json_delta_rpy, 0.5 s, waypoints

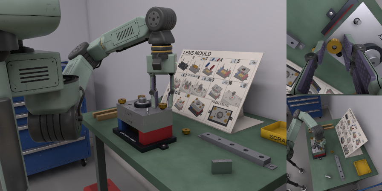R 539 -49 985, 0 0 -100, -64 77 0, 34. Base. Camera 76 -605 1188, 56 79 -24, 81 -58 -4

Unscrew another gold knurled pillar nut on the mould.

{"arm": {"position": {"x": 0.0, "y": 0.1, "z": -0.3}, "rotation": {"roll": -0.2, "pitch": 0.4, "yaw": -50.9}, "grip": 0.19}, "base": {"forward": 0.0, "left": 0.2, "turn_left": 0.0}}
